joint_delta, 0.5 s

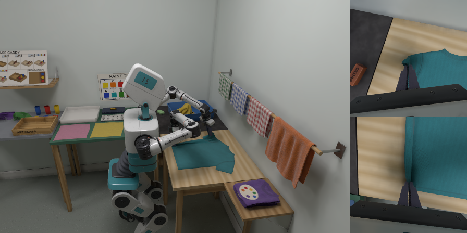R joints 104 -9 -94 96 -78 79 -76, 293 139 26, 0 7 -100, 0 -100 -7, 4. L joints 116 26 -120 85 95 -72 78, 595 195 56, 30 16 -94, 40 -91 -2, 4. Torso joints 203. Base. Camera -9 -1401 1024, 17 88 -44, 98 -18 2

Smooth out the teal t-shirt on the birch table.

R500567517572488473511499 L522457526477531482407502 B500500500
